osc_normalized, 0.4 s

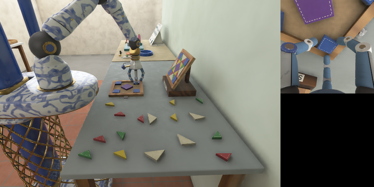R 420 330 33, 2 1 -100, -1 100 1, 51, tips 0 -33 146, 30 16 147, -30 16 147. Base. Camera 436 -645 470, 1 87 -49, 100 -2 -1

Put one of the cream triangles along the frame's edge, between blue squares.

[0.000, 0.001, 0.036, 0.000, 0.000, 0.000, 0.23, 0.000, -0.014, 0.000, 0.008, 0.011, 0.000, -0.008, 0.011, 0.000, 0.000, 0.000, 0.000]
